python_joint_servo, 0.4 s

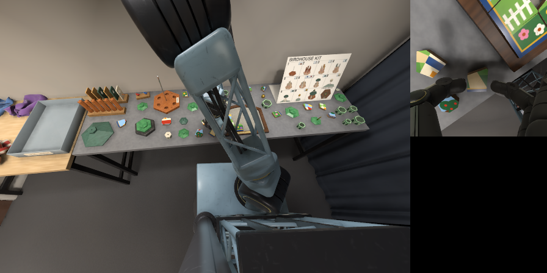R joints -57 32 -42 141 53 25 100, 436 129 30, -2 -3 -100, -65 -76 4, 43, tips 0 -34 158, 30 124 158, 0 32 160, -30 119 162. Torso joints 471. Base. Head -2 63. Camera 4 202 802, 45 -1 -89, -3 -100 0
arm.servo_j([-0.992, 0.565, -0.727, 2.457, 0.922, 0.436, 1.745])
arm.gripper.move(0.043)
arm.move_thumb(0.000, -0.034, 0.158)
arm.move_index(0.030, 0.124, 0.158)
arm.move_middle(0.000, 0.032, 0.160)
arm.move_ring(-0.030, 0.119, 0.162)
torso.move(0.471)
base.move(0.000, 0.000, 0.000)
head.move(-0.030, 1.099)

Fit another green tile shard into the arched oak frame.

arm.servo_j([-0.936, 0.590, -0.662, 2.458, 0.985, 0.400, 1.687])
arm.move_index(0.030, 0.125, 0.157)
arm.move_ring(-0.030, 0.124, 0.156)
head.move(-0.028, 1.099)
